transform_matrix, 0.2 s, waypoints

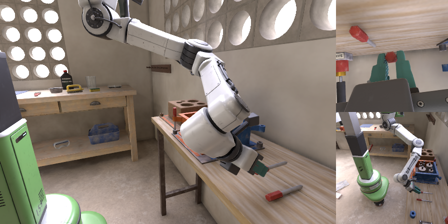R 667 -456 61, 79 -1 -61, -3 100 -6, 17. Base. Camera 304 -742 335, 34 90 -27, 93 -36 -3
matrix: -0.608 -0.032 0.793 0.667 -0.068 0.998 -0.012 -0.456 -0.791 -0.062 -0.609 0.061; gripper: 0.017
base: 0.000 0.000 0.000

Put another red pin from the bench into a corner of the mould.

matrix: -0.610 -0.204 0.766 0.685 -0.362 0.931 -0.041 -0.440 -0.705 -0.302 -0.642 0.103; gripper: 0.000
